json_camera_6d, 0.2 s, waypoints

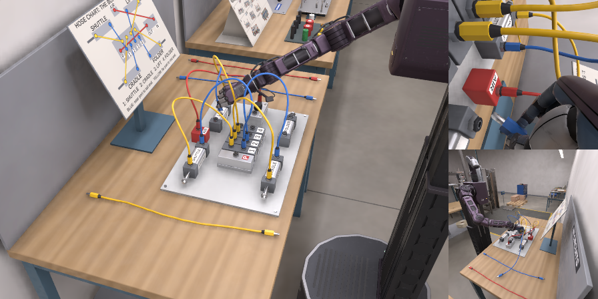R -12 -154 1539, -63 28 72, -61 40 -69, 1, tips 15 32 103, 13 51 105, 6 38 53, -9 36 46, -18 35 43. Base. Camera 1839, -1 -77 -64
{"arm": {"position": [-0.012, -0.154, 1.539], "rotation": [0.485, 0.871, 0.078, -0.608, 0.400, -0.686], "gripper": 0.001, "thumb": [0.015, 0.032, 0.103], "index": [0.013, 0.051, 0.105], "middle": [0.006, 0.038, 0.053], "ring": [-0.009, 0.036, 0.046], "little": [-0.018, 0.035, 0.043]}, "base": [0.000, 0.000, 0.000]}

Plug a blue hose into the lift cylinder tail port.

{"arm": {"position": [-0.033, -0.151, 1.542], "rotation": [0.481, 0.873, 0.074, -0.611, 0.395, -0.686], "gripper": 0.000, "thumb": [0.017, 0.058, 0.089], "index": [0.019, 0.024, 0.090], "middle": [0.006, 0.038, 0.053], "ring": [-0.009, 0.036, 0.046], "little": [-0.018, 0.035, 0.043]}, "base": [0.000, 0.000, 0.000]}
